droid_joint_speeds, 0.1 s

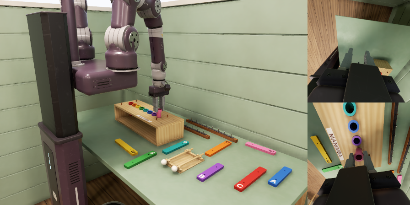R joints -19 11 77 81 0 11 -67, 326 -95 911, 1 0 -100, 100 -6 1, 29. L joints 72 16 31 122 -1 10 14, 141 445 1015, 0 0 -100, 100 -6 0, 37. Torso joints 841. Base. Camera -427 -946 1298, 62 73 -30, 76 -65 0

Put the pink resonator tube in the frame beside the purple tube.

[0.00, 0.09, 0.02, -0.06, 0.00, -0.05, 0.00, 0.79, 0.00, 0.00, 0.00, 0.00, 0.00, 0.00, 0.01, 0.60, 0.000, 0.000, 0.000, 0.00]
